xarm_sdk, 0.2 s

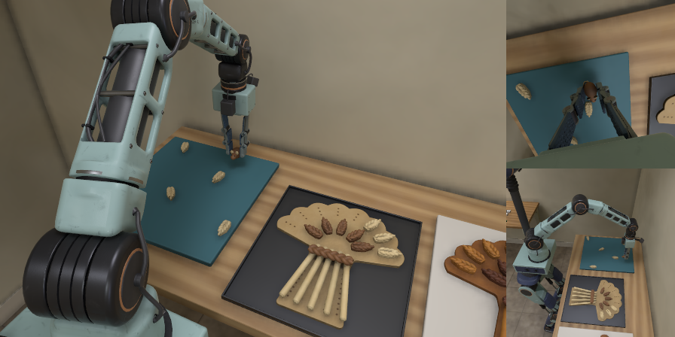R 629 129 79, 1 1 -100, 10 -100 -1, 28. Base. Camera -148 -301 674, 72 35 -60, 43 -90 -1
arm.set_servo_cartesian([629.0, 129.3, 78.8, -179.6, -0.6, 5.5])
arm.set_gripper_position(171)
base.move(0.0, 0.0, 0.0)

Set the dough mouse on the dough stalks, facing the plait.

arm.set_servo_cartesian([598.9, 95.0, 79.1, -179.7, -0.1, -12.5])
arm.set_gripper_position(170)
